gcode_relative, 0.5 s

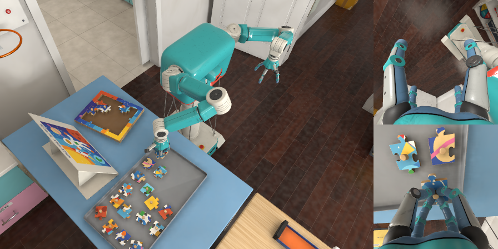R 204 -516 73, -1 0 -100, -64 77 0, 7, tips 0 -11 123, 11 0 123, 0 9 123, -9 0 123. L 369 205 211, 0 0 -100, 0 -100 0, 126, tips 0 73 123, 73 0 123, 0 -73 123, -73 0 123. Base. Camera 696 -984 1277, -34 47 -82, 76 64 5

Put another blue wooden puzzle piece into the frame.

T1 G91 G1 X-73.4 Y-58.6 Z14.0 A-0.1 B0.0 C-16.1 S0.0
